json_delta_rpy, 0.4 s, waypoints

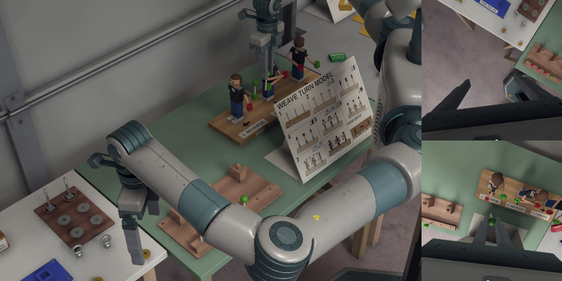R 446 -381 263, 0 -1 -100, -47 -89 1, 20. L 628 427 380, 0 0 -100, 0 -100 0, 128. Base. Camera 304 1227 1357, 16 -74 -65, -98 -17 -5

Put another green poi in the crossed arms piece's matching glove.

{"right": {"position": {"x": 2.2, "y": -110.1, "z": -34.6}, "rotation": {"roll": -0.9, "pitch": -0.1, "yaw": 0.0}, "grip": 0.10}, "left": {"position": {"x": 0.0, "y": -0.1, "z": 0.0}, "rotation": {"roll": 0.1, "pitch": 0.0, "yaw": 0.0}}}
